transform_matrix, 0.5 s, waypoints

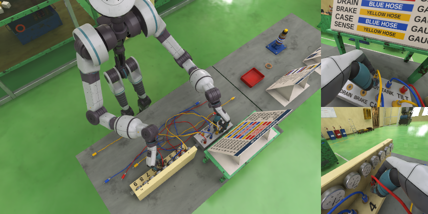R 720 -229 88, 51 23 -83, 37 -93 -3, 1, tips 20 43 154, 24 73 155, 9 56 79. L 760 231 91, 27 -52 -81, -86 -51 5, 1, tips 21 -44 153, 24 -74 154, 9 -56 79. Base. Camera 1021 -468 1580, -38 30 -88, 62 78 0
right matrix: 0.776 0.375 0.507 0.720 0.295 -0.927 0.234 -0.229 0.558 -0.032 -0.829 0.088; gripper: 0.001; thumb: 0.020 0.043 0.154; index: 0.024 0.073 0.155; middle: 0.009 0.056 0.079
left matrix: 0.439 -0.857 0.270 0.760 -0.679 -0.514 -0.524 0.231 0.588 0.047 -0.807 0.091; gripper: 0.001; thumb: 0.021 -0.044 0.153; index: 0.024 -0.074 0.154; middle: 0.009 -0.056 0.079
base: 0.000 0.000 0.000

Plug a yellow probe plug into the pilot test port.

right matrix: 0.776 0.374 0.507 0.719 0.294 -0.927 0.233 -0.229 0.557 -0.032 -0.830 0.083; gripper: 0.000; thumb: 0.023 0.057 0.149; index: 0.026 0.059 0.151
left matrix: 0.439 -0.856 0.271 0.759 -0.679 -0.514 -0.524 0.232 0.588 0.046 -0.807 0.087; gripper: 0.000; thumb: 0.024 -0.054 0.150; index: 0.025 -0.065 0.151
